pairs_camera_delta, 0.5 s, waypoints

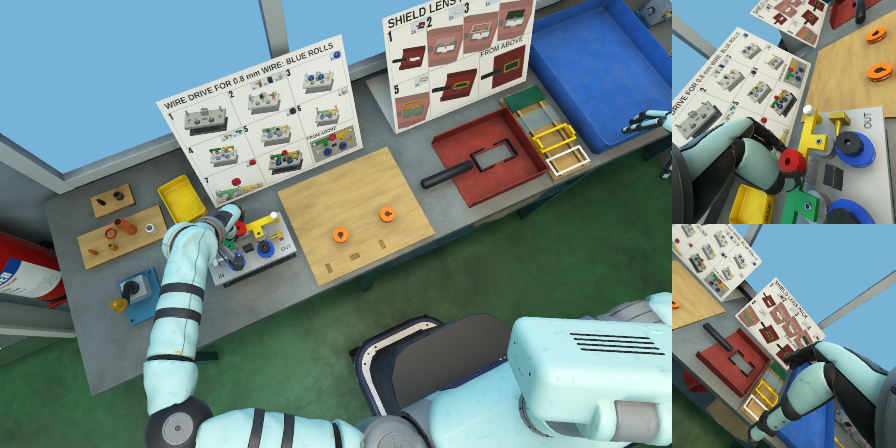R 542 -128 692, 0 30 95, -42 -87 28, 81, tips 13 -10 103, 18 89 104, 3 89 105. L -219 9 889, -1 32 95, -25 92 -31, 16, tips 13 -20 104, 13 -59 105, 5 -38 53. Base. Camera 966, 0 -31 -95

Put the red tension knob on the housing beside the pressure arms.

R: position x=-1 y=+0 z=+0 | L: position x=+0 y=-1 z=+0 rotation rx=+0.6 ry=+17.9 rz=+53.3 grip=-15 thumb thumb_x=+1 thumb_y=-10 thumb_z=-2 index index_x=+2 index_y=+11 index_z=-2 middle middle_x=+0 middle_y=+0 middle_z=+0 | base forward=+0 left=+0 turn_left=+0.0
